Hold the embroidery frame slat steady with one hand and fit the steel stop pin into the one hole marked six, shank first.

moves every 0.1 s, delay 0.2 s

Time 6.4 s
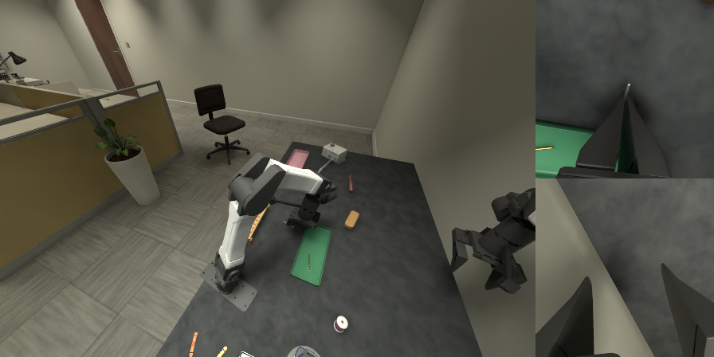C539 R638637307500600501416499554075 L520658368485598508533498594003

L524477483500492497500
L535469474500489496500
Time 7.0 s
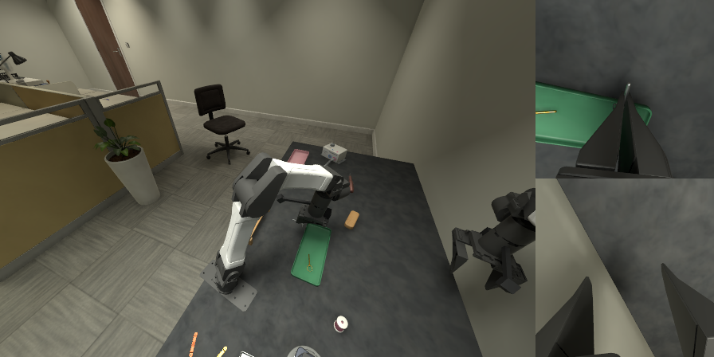C539 R638637307500600501416499554075 L536647362493599510525492596003

L548494451496475495500
L550507451496475495500
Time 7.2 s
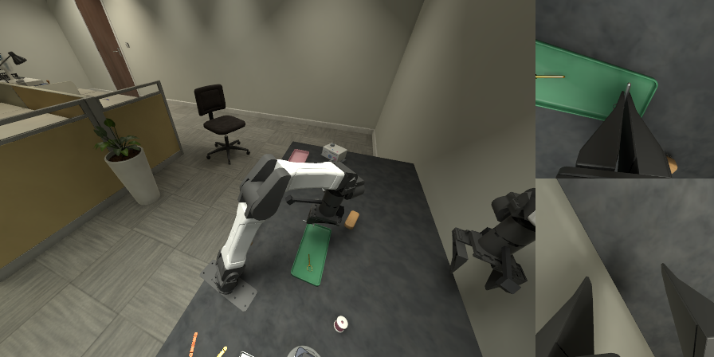C539 R638637307500600501416499554075 L542643357496600509519492598003

L552520453496475495500
L553530456497476494500
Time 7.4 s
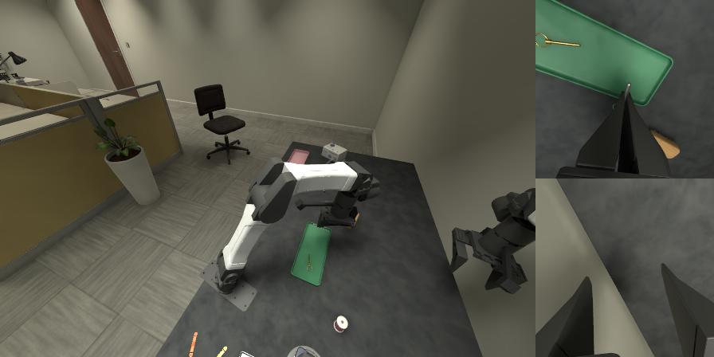C539 R638637307500600501416499554075 L550642351498600507510493599003

L552538459497477493500
L549543464498479493500
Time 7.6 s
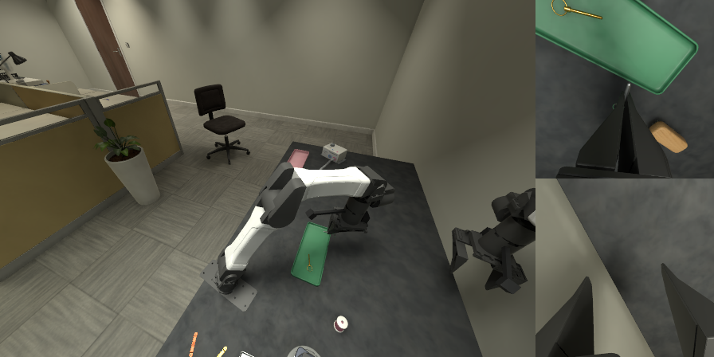C539 R638637307500600501416499554075 L560646343500600505498495600003

L536542472499482493500
L521537480
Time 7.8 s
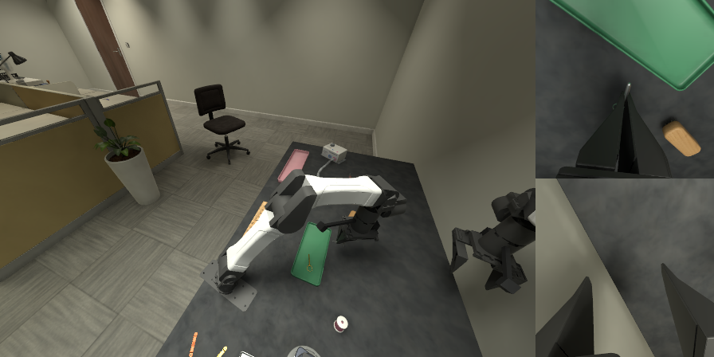C539 R638637307500600501416499554075 L566652337502600505489496599003

L507528488
L499521493
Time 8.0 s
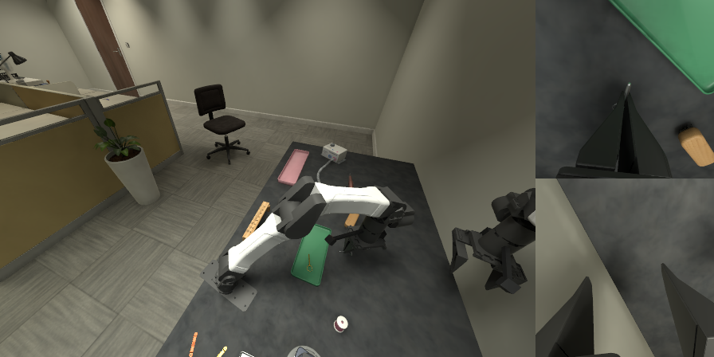C539 R638637307500600501416499554075 L570657334503600505483496599003

L498513496
L500510498
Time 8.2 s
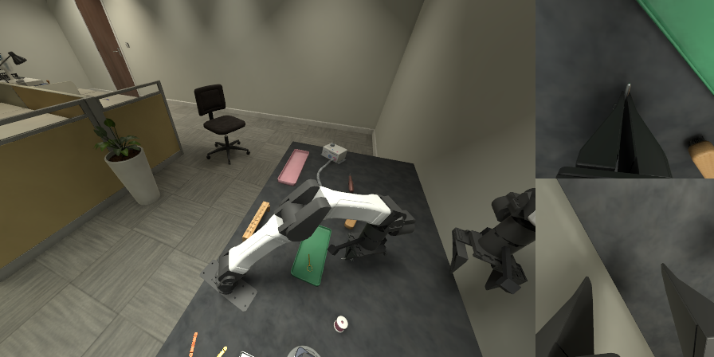C539 R638637307500600501416499554075 L568661332502600504480496598003

L501505498500498495500
L502503499
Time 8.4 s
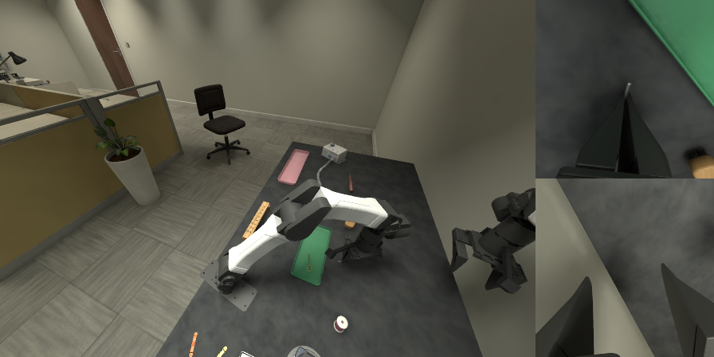C539 R638637307500600501416499554075 L567664331503600505478496598003

hold
L503501499500499497521
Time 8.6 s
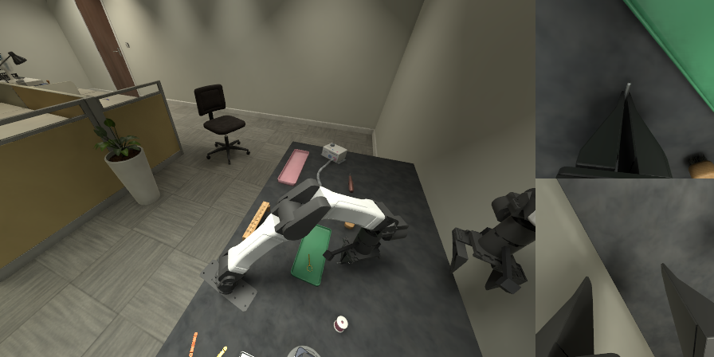C539 R638637307500600501416499554075 L567665331504600505478496598003

hold
L503500498499499498500
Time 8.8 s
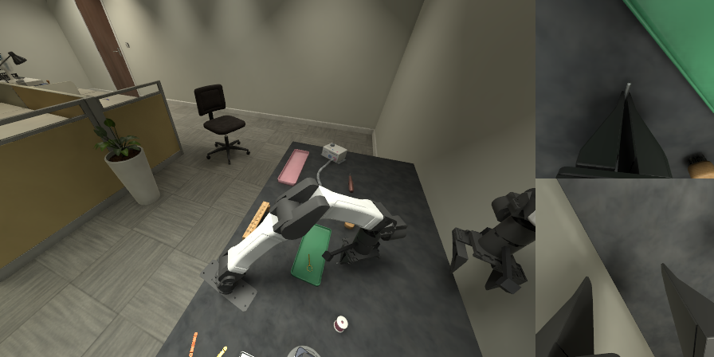C539 R638637307500600501416499554075 L567665331505600505478496597004

L504501495
L504500495
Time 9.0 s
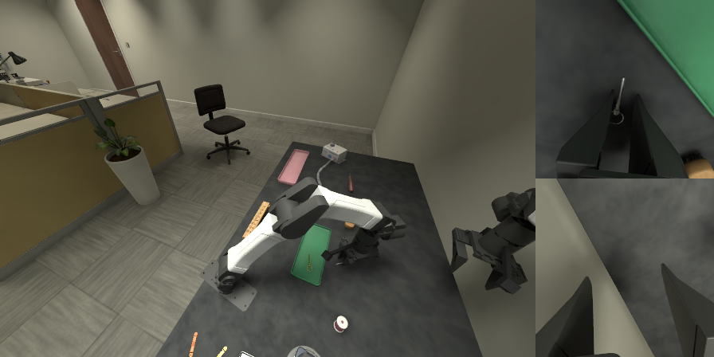C539 R638637307500600501416499554075 L567665332505600507478495597023

L504497495
L503493495
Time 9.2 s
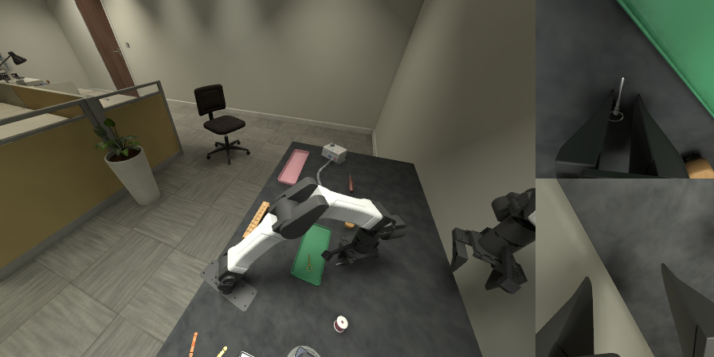C539 R638637307500600501416499554075 L567665332505600507478495597023

L501486497497497499500
L497481500497494499503
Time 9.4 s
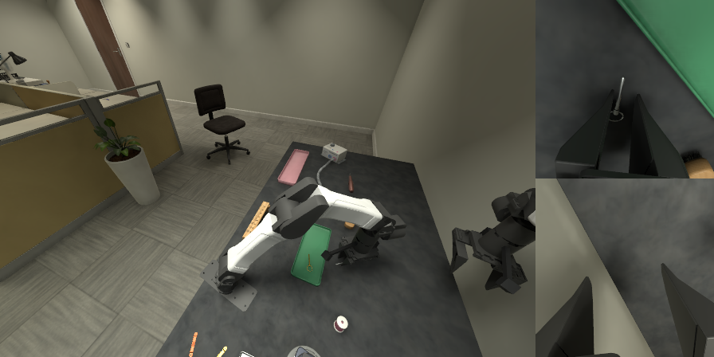C539 R638637307500600501416499554075 L567664332506600506478496597024

L490480507497488500500
L482483512496483500500
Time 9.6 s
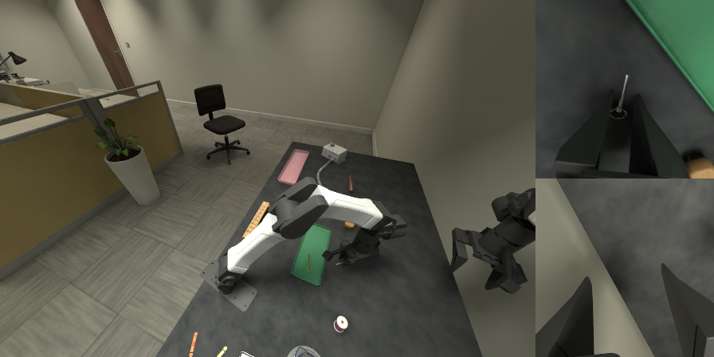C539 R638637307500600501416499554075 L568663332507600505477496597025

L475487518495477501500
L470491520494474501500
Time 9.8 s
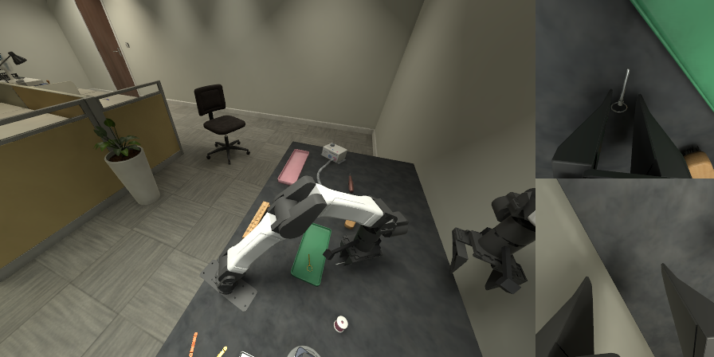C539 R638637307500600501416499554075 L567660333508600505473498596027

L469494520493472501500
L469496520493472500504
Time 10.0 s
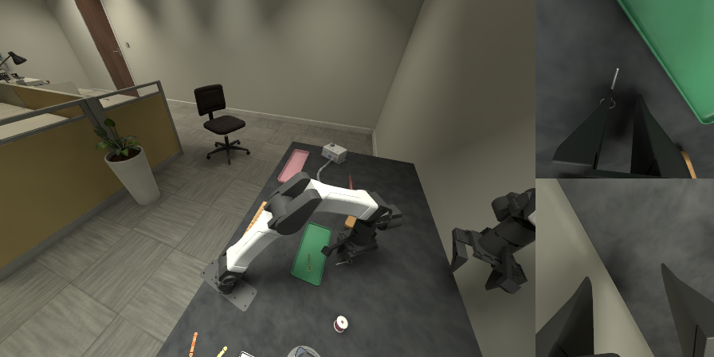C539 R638637307500600501416499554075 L562658337506600503460500592027

L471496519493471499500
L473495519493471498500
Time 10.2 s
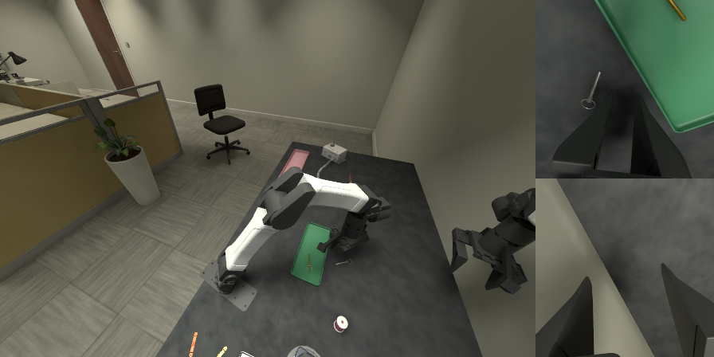C539 R638637307500600501416499554075 L557658340505600502451501587028

L476495519493471498500
L477495519494471498504
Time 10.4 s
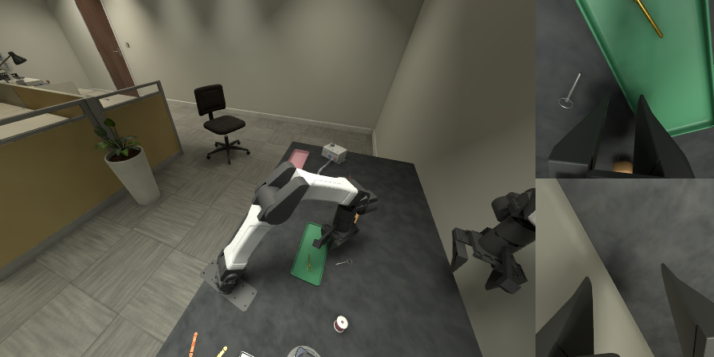C539 R638637307500600501416499554075 L552657344504600499439503579031

L477496520494472498500
L475495521494472498500
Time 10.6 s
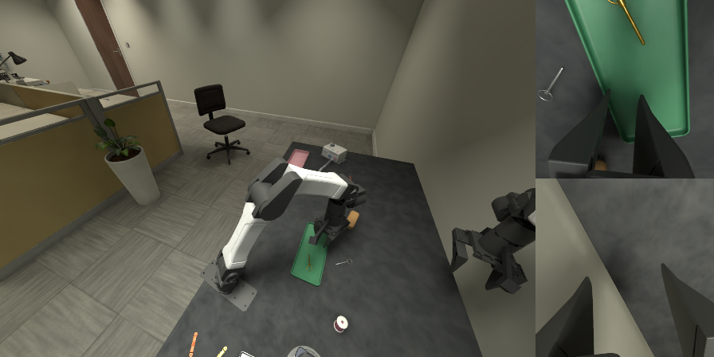C539 R638637307500600501416499554075 L547657347505600497429505570035

L475494521494472498500
L476493521494471498503
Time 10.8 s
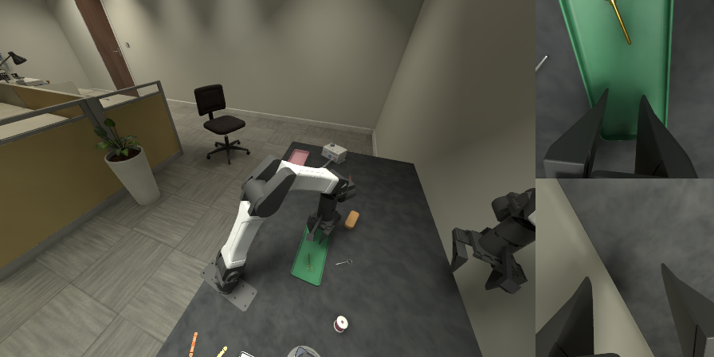C539 R638637307500600501416499554075 L543656351505600495420507559035

L476493521493471498500
L477494521493471498500
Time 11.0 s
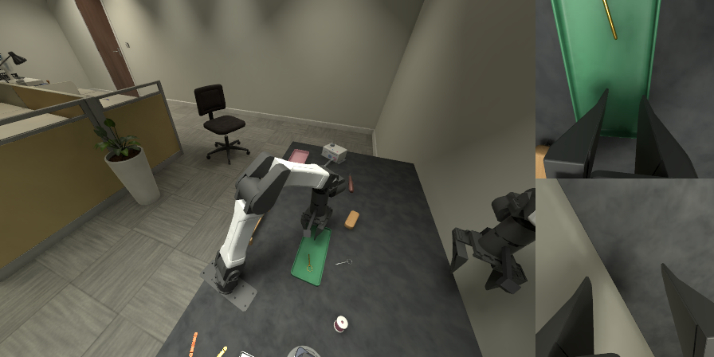C539 R638637307500600501416499554075 L539656354506600493413509548038

L477495521493472499500
L476495520493472499503
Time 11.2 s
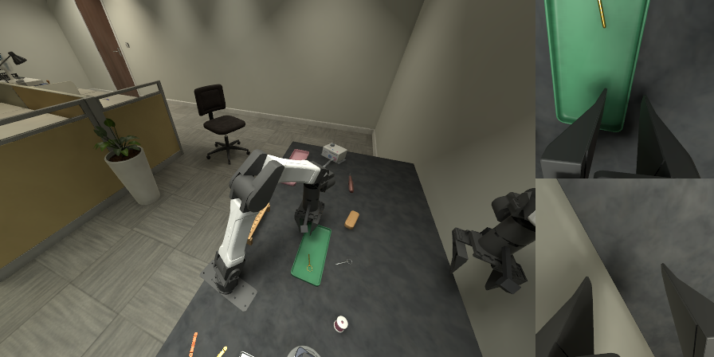C539 R638637307500600501416499554075 L535655358508599492407510535038

L476495519493472499500
R499500500500500500496 L475495519493472499500
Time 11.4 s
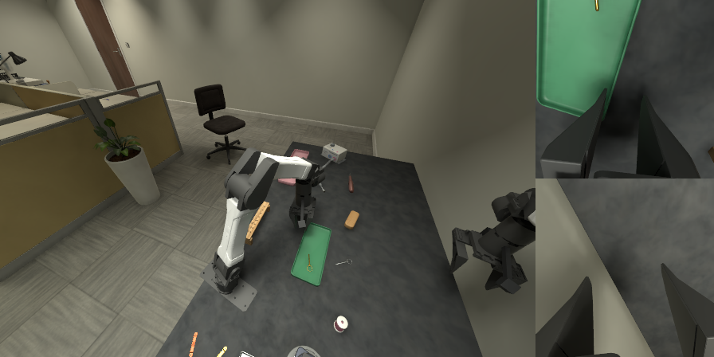C539 R638637307500600501416499554075 L531654362510599491403512521041

R494502502499502501500 L476496519493472499500
R485504505499505502488 L476496520493472499503
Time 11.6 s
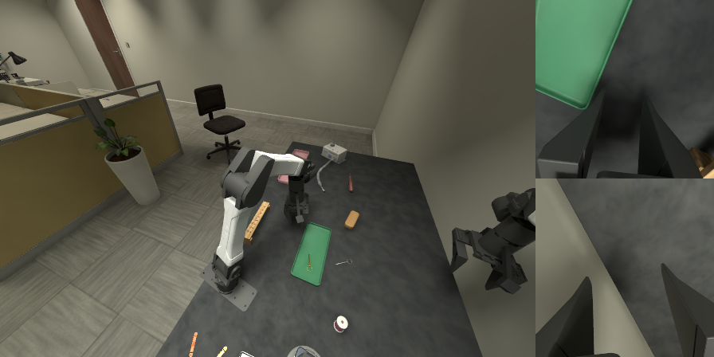C539 R638637307500600501416499554075 L527654366511599489401512507041

R471507509497510504500 L475496520493472499500
R456510513496515506489 L475495520493472499500
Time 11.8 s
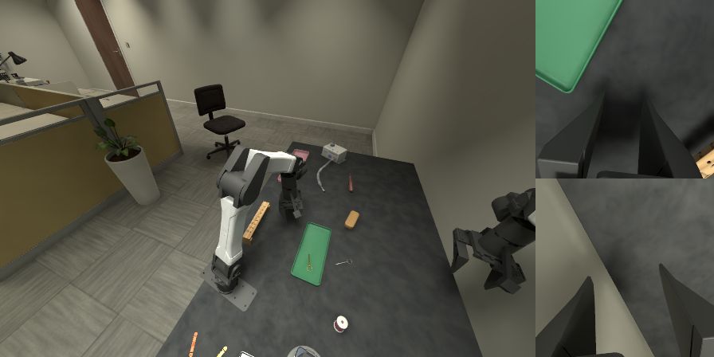C539 R638637307499600501416499554062 L522654369513598488401512493044

R444513518495519508500 L475495520493472499500
R436515521494523509489 L475495519493472499500
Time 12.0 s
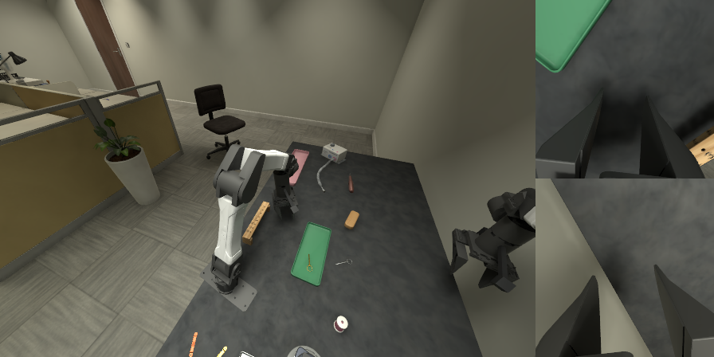C539 R632638309498600499418499557050 L517653374515598488404512476044

R432516524494526510500 L475494519493471499500
R430515526494527510489 L475494519492471499500
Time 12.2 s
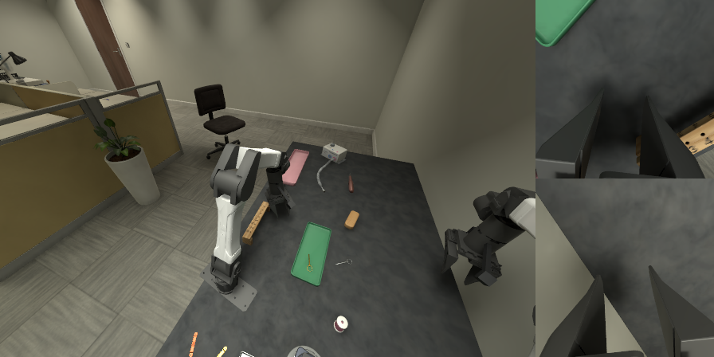C539 R626640311495600497421498561040 L514653376517598487407512466044

R430514527494528510500 L474494520492471499500
R429514528494528510494 L474494520492472499500
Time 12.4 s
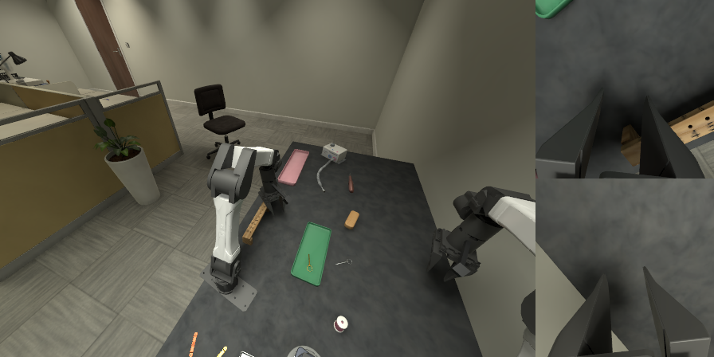C539 R616642313490599494427497568029 L509653380519597487412511454044

R429514528494529510500 L474494521492472499500
R428514527494529510500 L475494521492472499500
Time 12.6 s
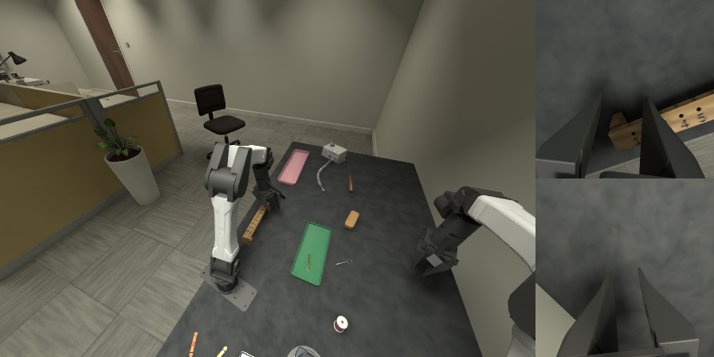C539 R606644317486599492434496575022 L505652383521597487420510441044

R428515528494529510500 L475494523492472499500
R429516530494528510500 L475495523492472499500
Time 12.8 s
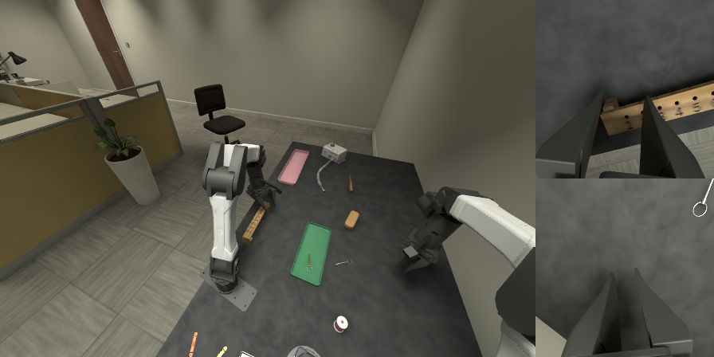C539 R596646320481598490443497582022 L500651387523597488428508431044

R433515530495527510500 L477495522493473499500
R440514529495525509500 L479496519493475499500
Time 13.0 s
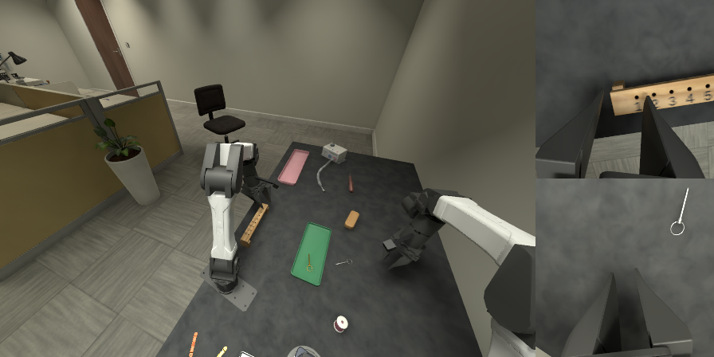C539 R585649322476597490452498588022 L496650390525596488438506422044

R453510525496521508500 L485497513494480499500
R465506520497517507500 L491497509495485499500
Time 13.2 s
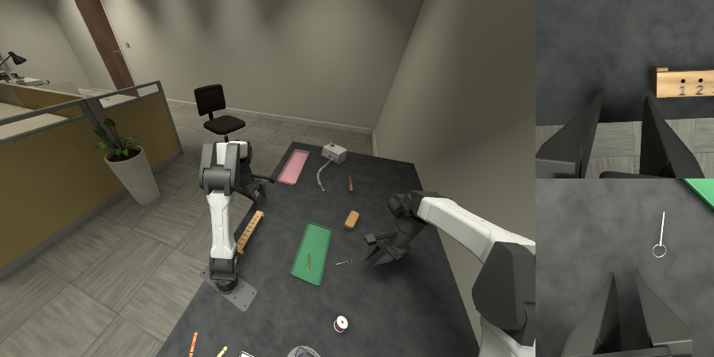C539 R574652327470595490464499593022 L491650395526596489451504413044

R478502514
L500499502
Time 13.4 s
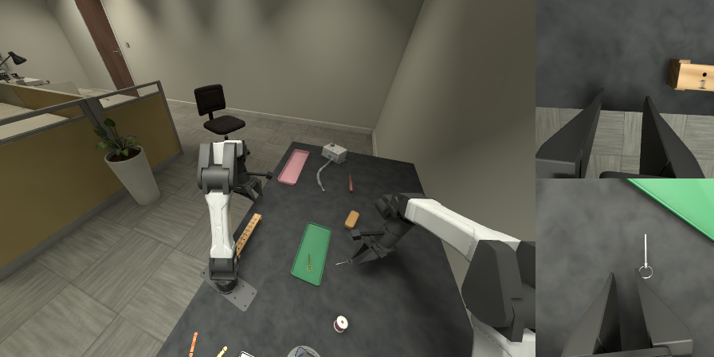C539 R568653329467594490471500596022 L489650397527596490459502409044

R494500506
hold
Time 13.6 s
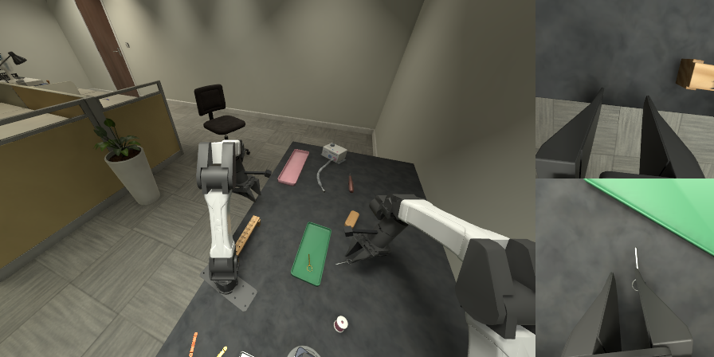C539 R566653330465593491475500597022 L488649397528596489461501408044

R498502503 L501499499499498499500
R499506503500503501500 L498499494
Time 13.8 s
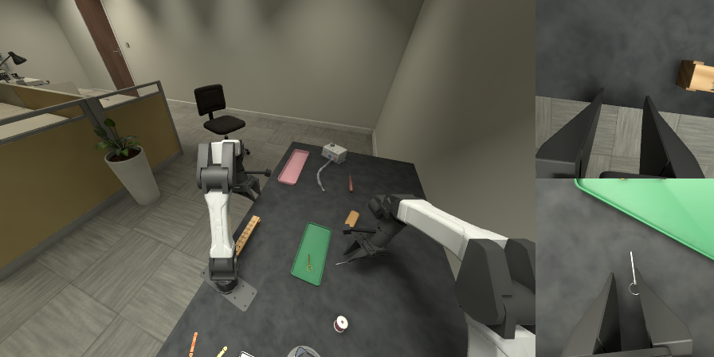C539 R565653331464593492476499597022 L488649397528595489462501408044

R500512505501505501500 L494498486
R500519506501506502500 L487496473
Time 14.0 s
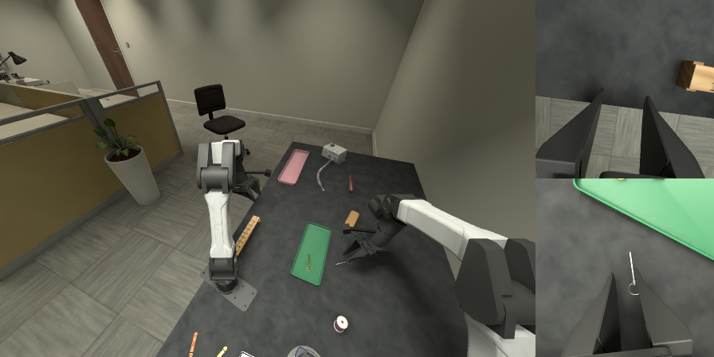C539 R565653331464593492477499597022 L488649397528595489462501407044

R501524509502507502500 L481495462500500499500
R500524510503506502500 L478496455501502499500
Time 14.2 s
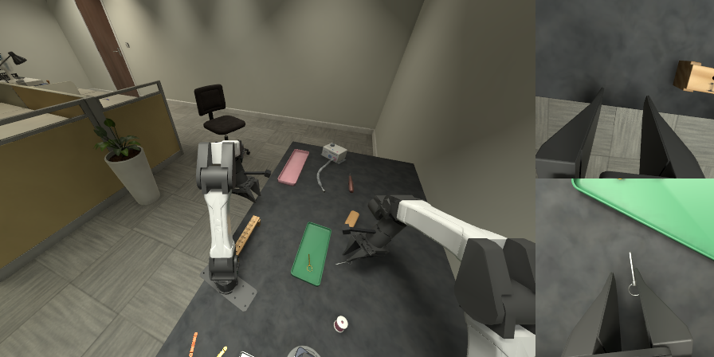C539 R565655331464593492478500598022 L487649395528595488463499407044

R500523509 L477498455
R499517509 L481500464
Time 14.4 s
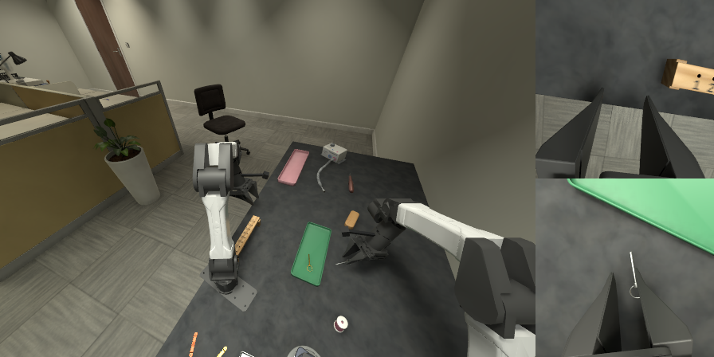C539 R566660331463593493481500598022 L483648387529595488465499406044

R499512508 L486501475
L491502486
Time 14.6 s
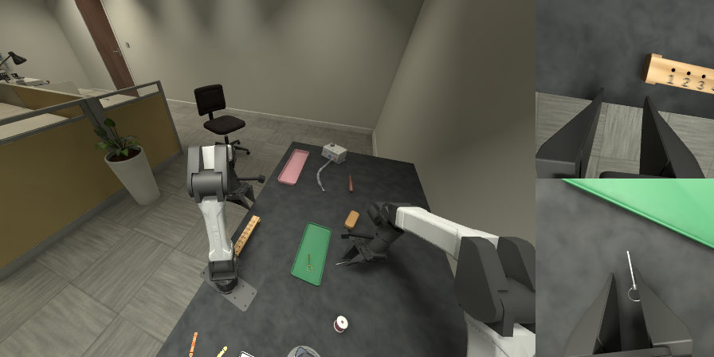C539 R566662332463593494482500598022 L481648382529595488465499406044

hold
hold
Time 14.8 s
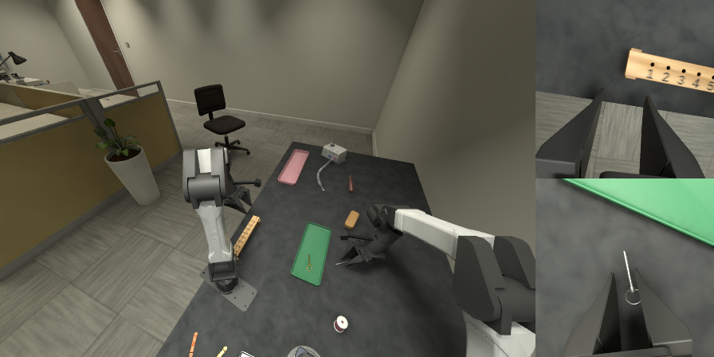C539 R566664333463593495483498599022 L479648378530595488464499407044

L498501500
hold
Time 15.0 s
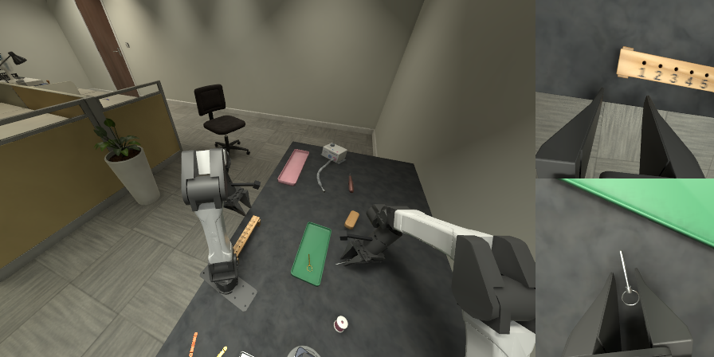C539 R566664333463593496483498598022 L478648377530595488463499407044

R499503501
R499504501
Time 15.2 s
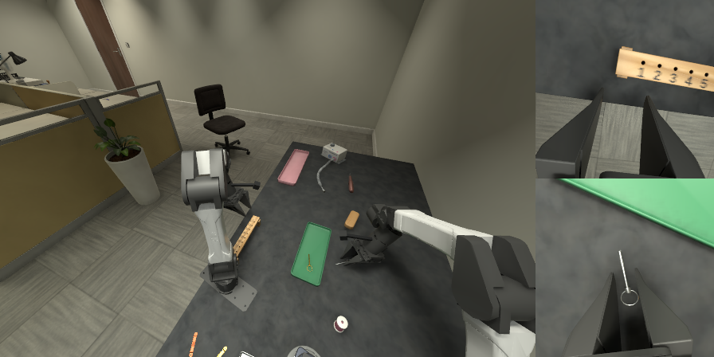C539 R566664333463593496483497598022 L478649377530595488463500407044

R499505501
hold
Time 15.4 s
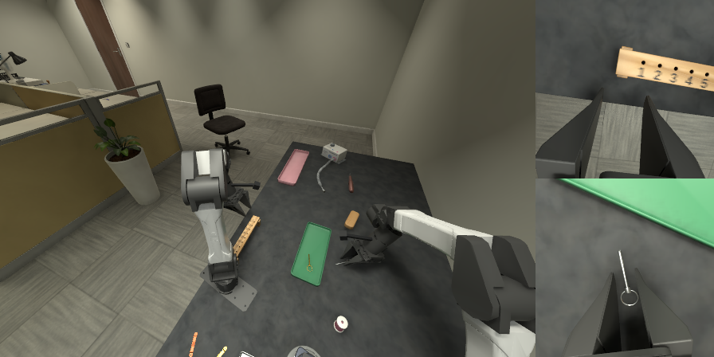C539 R566665333463593496483498599022 L478649377530595488463500407044

hold
hold
